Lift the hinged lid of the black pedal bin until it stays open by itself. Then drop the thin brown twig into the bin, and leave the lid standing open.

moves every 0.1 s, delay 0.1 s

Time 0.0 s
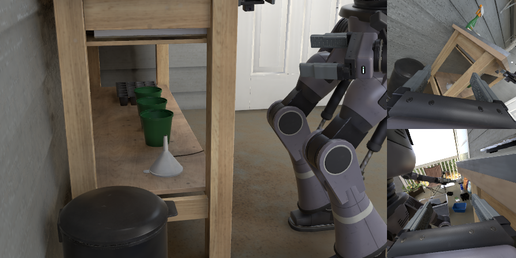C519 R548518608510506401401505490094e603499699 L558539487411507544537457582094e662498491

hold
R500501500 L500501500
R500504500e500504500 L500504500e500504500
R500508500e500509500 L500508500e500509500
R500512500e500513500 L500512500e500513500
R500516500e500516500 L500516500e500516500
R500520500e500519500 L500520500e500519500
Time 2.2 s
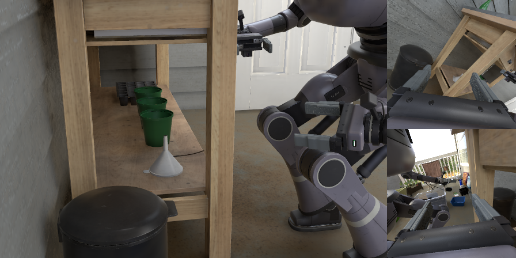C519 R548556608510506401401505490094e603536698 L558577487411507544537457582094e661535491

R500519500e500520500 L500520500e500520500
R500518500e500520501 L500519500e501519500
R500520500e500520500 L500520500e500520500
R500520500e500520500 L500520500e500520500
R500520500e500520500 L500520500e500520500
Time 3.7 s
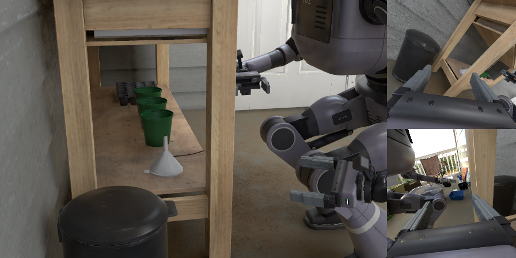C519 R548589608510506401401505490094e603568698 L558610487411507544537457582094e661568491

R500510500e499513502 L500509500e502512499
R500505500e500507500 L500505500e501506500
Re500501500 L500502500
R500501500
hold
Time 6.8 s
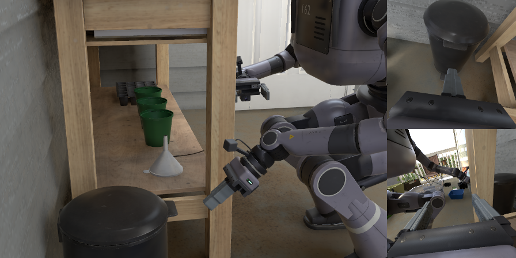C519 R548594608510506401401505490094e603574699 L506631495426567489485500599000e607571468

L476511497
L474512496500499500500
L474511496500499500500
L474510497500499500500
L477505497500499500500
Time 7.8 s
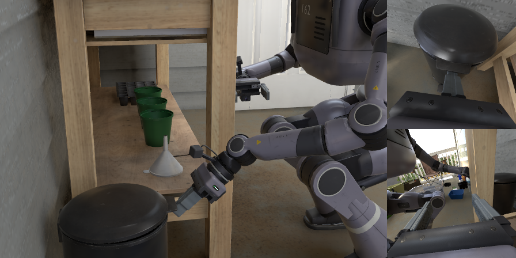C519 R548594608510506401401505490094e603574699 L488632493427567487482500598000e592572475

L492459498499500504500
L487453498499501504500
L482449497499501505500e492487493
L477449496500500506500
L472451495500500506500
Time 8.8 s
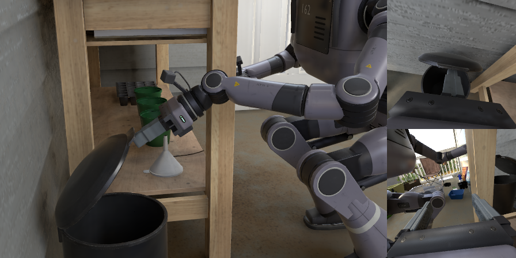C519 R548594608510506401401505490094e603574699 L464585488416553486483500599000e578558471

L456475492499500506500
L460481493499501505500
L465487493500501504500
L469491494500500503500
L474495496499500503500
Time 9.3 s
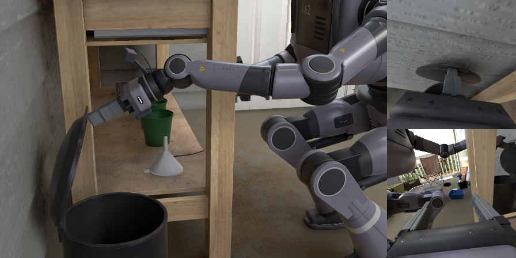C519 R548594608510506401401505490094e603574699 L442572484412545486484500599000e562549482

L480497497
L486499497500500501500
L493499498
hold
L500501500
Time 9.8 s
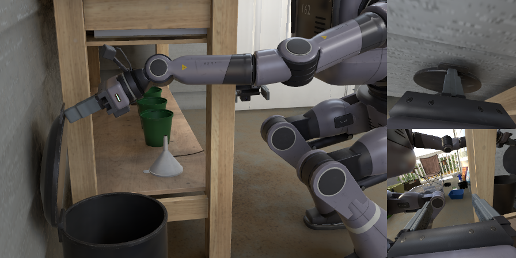C519 R548594608510506401401505490094e603574699 L432570483411542486485500599000e554542492

hold
R499501500 L500501501
R496504502504501501500 L503503504500501499500
R492508504508503502500 L507505510501504498500
R486512507512505502500 L514509518501507496500
R482516510515507502500 L522511527501510495500
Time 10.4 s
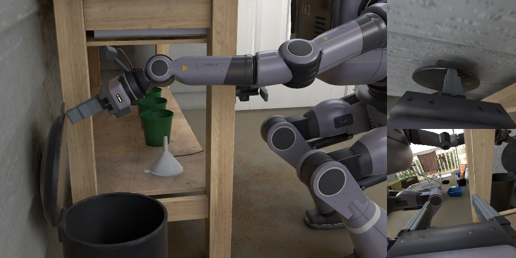C519 R546595608508512401400504493094e602573700 L434571485411544488487500599000e555544490

R479519512516508502500 L531513534501513494500
R479520513516509501500 L538512537501514493500
R478521515516510501500 L542511538501515493500e524512476
R477521517515511500485 L543509537501515493510
R476522519513512499500 L545507536501514494500
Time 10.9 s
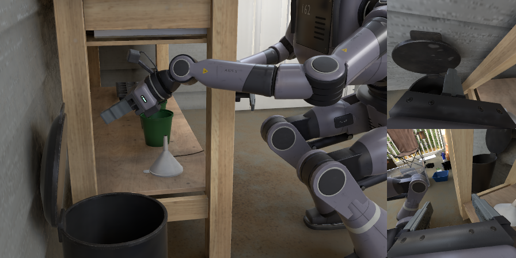C519 R536606615493540409400501508094e597567705 L450577502416553509509498600000e567551478

R475524521512513499471 L546505535501514494519
R475525523511514499500 L548505533501513494500
R474524525510515498460 L548504531500513495508
R474524527509516497479 L549503530500513495500
R474523529508516497492 L549502530501513495509
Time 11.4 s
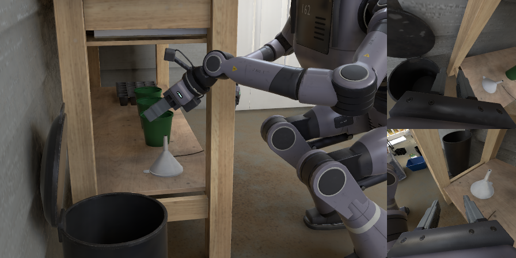C519 R522618626474559424405500532054e593564707 L475580520426561529533496594027e578552468

R475522531507517496500 L549502530501513495500
R475521532507517496500 L549502528500513495508
R477520531506516496500 L550501528499513496500
R480517529505514496500 L550501528500513496500
R486512522504510497500 L550501528500513496500
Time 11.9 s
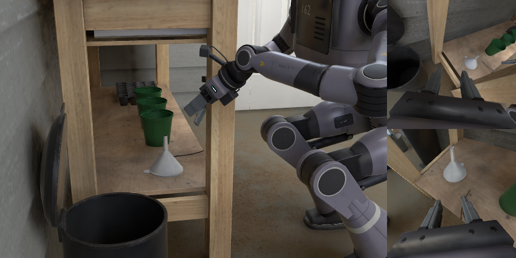C519 R509630642458571443419500559046e591565706 L501581536440566544553492584044e587550461

R491508514503506498500 L550501528500513496500
R497504507501503499500 L548500529500514497500
R499501502 L548500530500514497503e503505501
L548499532500514497500
L545498532500514498500
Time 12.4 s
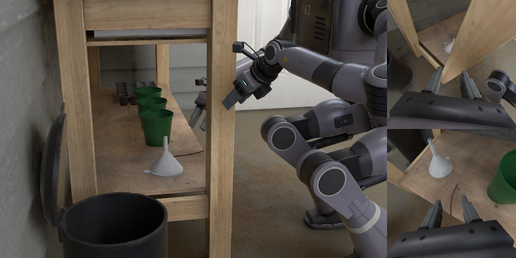C519 R504634649455574450426500567046e590567705 L528581551456570557572489569044e591551459

L539499529500514499500
L533499525500512499503
L523499518501508499500
L513500512501505500500
L506500506
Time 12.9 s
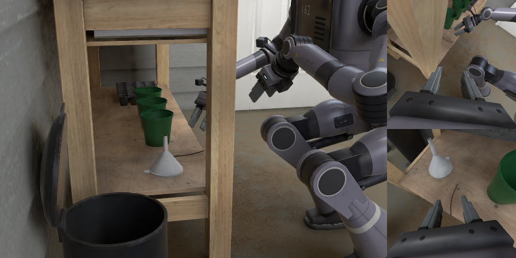C519 R504634649455574450426500567046e590567705 L547580566471570565585487552047e588554463

L502499502500501500500
hold
hold
R498504498500502501500
R496509495499504501500
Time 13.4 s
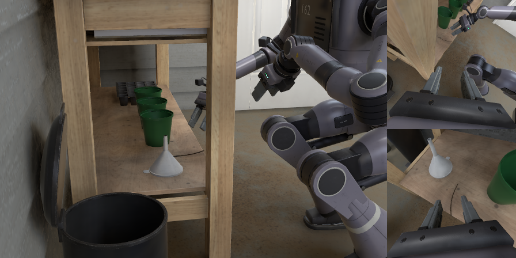C519 R504634649455574450426500567046e590567705 L549580567473570566586487550047e587555464

R493517490499506501500
R490523487499507502500
R490525487500506500500
R491524489501505499500
R493521491502503498500
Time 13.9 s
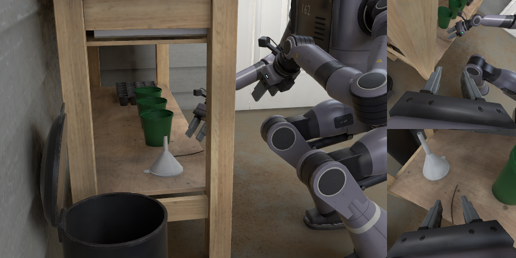C519 R500644644449573454433500574046e590576696 L549580567473570566586487550047e587555464

R496518493502501498500
R496513496
R498511498501500499500
R498509498
R498508498
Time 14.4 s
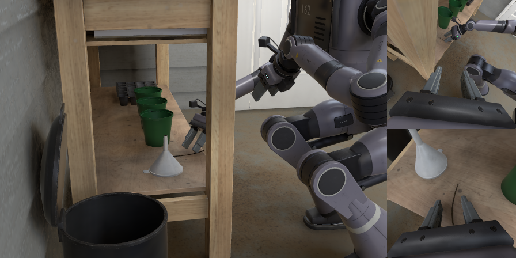C519 R498653640450575457435500576046e586582689 L549580567472570566586487550047e587555464

hold
hold
hold
R500503500
R500505500
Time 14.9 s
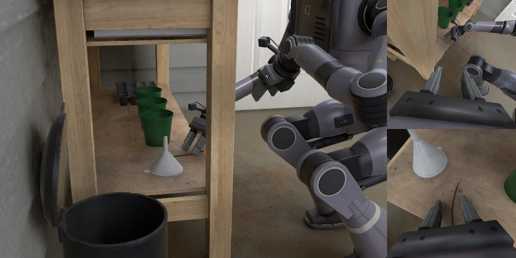C519 R497655640450575457435500576046e585583687 L549580567472570566586487550047e587555464

R500505500
R501505500
hold
R501505500500500500460
R501505500500500500460
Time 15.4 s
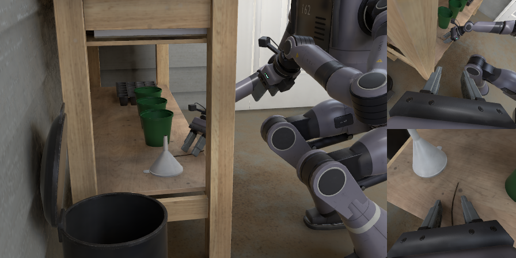C519 R497655640450575457435500576046e585583687 L549580567472570566586487550047e587555464

R501505500501500500460
hold
R499505502501500500478
L500500500
hold
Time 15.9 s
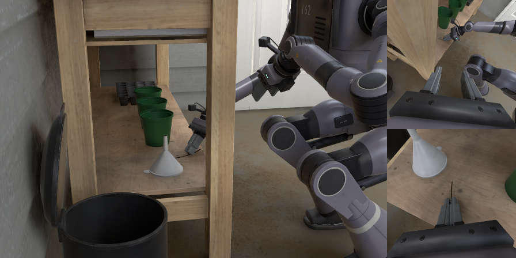C519 R497655640450575457434500576004e585583687 L549580567472570566586487550047e587555464

hold
R502503500
R502500501
R502493501
R502483502e503493510
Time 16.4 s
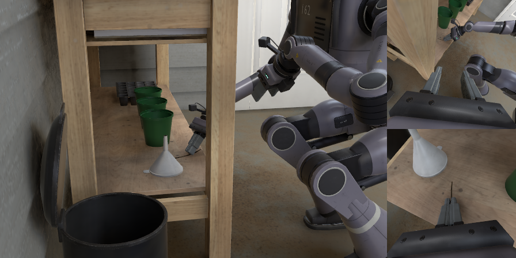C519 R498655640450575457434500575003e586583687 L549580567473570566586487550047e587555464

R504476504e506490515
R509472507e512489516
R511471508e517492512
R511473508e519495508
R509479507e516498504
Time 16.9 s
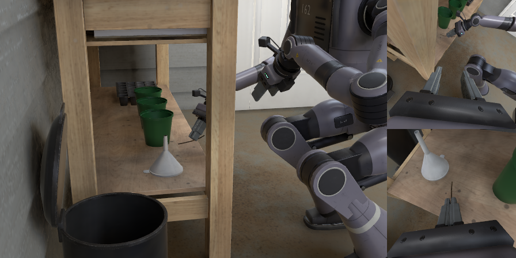C519 R501641643450575457435500576003e591578694 L549580567472570566586487550047e587555464

R506487505e511499501
R503494503e506500499
R501498501
hold
hold
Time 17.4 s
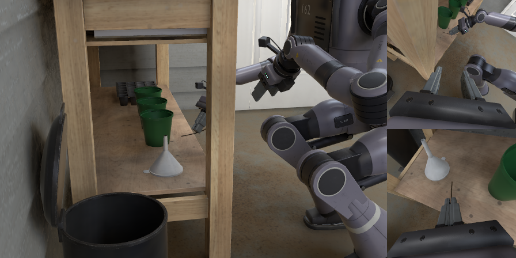C519 R504636645450575457434500576003e596578695 L549580567473570566586487550047e587555464

R502497495501497501500
R504493490502493502500
R507488484502488503500
R510485478502484504500
R511483476503482505500
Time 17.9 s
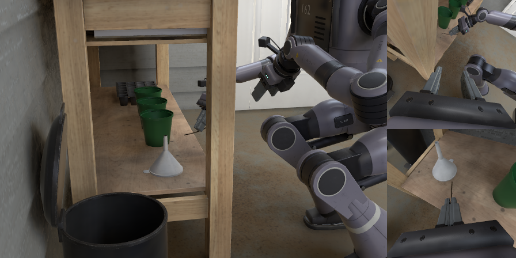C519 R506632640453575452425496566003e595576696 L549580567473570566586487550047e587555464

R512483476503482505500
R512482477503482506500
R513483476503482506500
R514483477502482505500
R514482477502483505500
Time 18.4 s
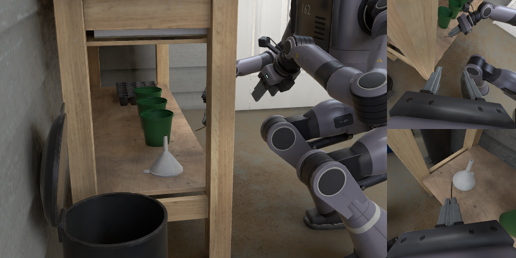C519 R513623627463573443409484537003e592573700 L549580567473570566586487550047e587555464

R514482478502482506500
R514483478502482506500
R515482479501482506500
R516482479501483507500
R516482480501483506500
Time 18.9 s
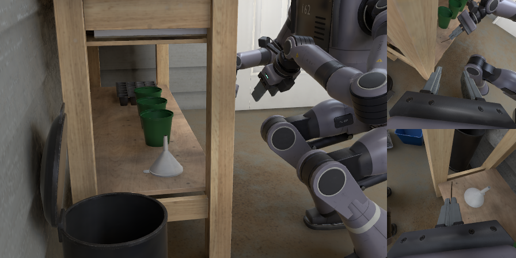C519 R521613616476571434404472505003e587570701 L549580567473570566586487550047e587555464

R516482480500483506500
R516482480500482507500
R516482480500482507500
R516481480499483507500
R516481481498483507500
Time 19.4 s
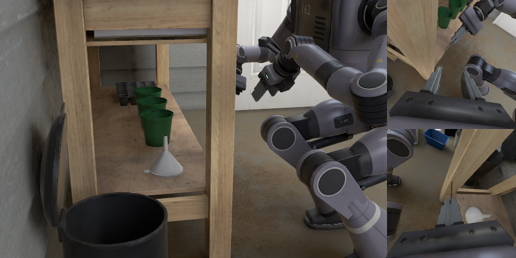C519 R529603605489569429412460475003e581570701 L549580567473570566586487550047e587555464

R516481481498483507500
R515481481498483508500
R515481480497483508500
R513481481497484507500
R510485484497488506500
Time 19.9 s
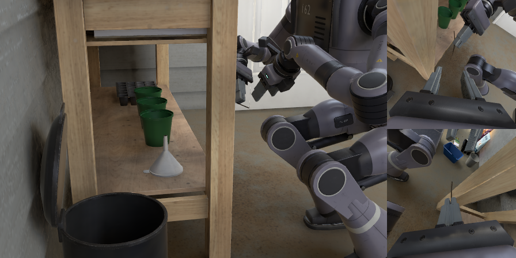C519 R538593594502565424431446452003e574571697 L549580567473570566586487550047e587555464

R507490489498491504500
R504495494
R501498499
hold
hold
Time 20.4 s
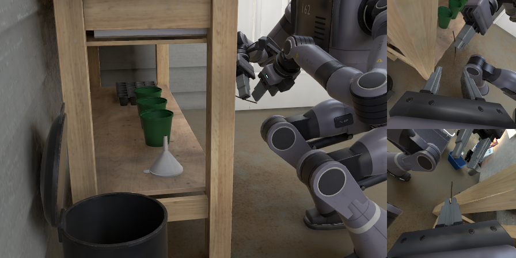C519 R540589590507564423439442446003e570572693 L549580567473570566586487550047e587555464

L499503504
L497506509500500501500
L495510516500501502500
L493514521501501502500
L493515523501501502500
